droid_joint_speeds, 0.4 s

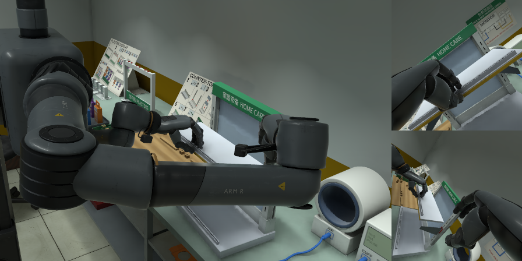R joints -49 83 39 94 -21 69 90, 416 -433 410, 28 41 -87, 48 72 50, 50, tips 17 13 124, 27 80 125, 6 80 125, -16 80 121. L joints 15 6 -70 114 -47 -84 66, 430 -113 273, 51 -9 -85, -85 6 -52, 7, tips 17 -37 122, 25 -61 124, 6 -60 124, -14 -60 120. Torso joints 785. Base. Camera -79 -957 764, 47 78 -41, 87 -50 5

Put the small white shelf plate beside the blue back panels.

[0.00, 0.00, 0.00, 0.00, 0.00, 0.00, 0.00, 0.48, 0.000, 0.000, 0.000, 0.000, 0.000, 0.000, 0.000, 0.000, 0.000, 0.000, 0.000, 0.000, 0.01, 0.02, 0.03, -0.02, 0.03, 0.04, 0.00, 1.00, 0.000, 0.000, 0.000, 0.000, 0.000, 0.000, 0.000, 0.000, 0.000, 0.000, 0.000, 0.000, 0.000, 0.000, 0.000, 0.000]
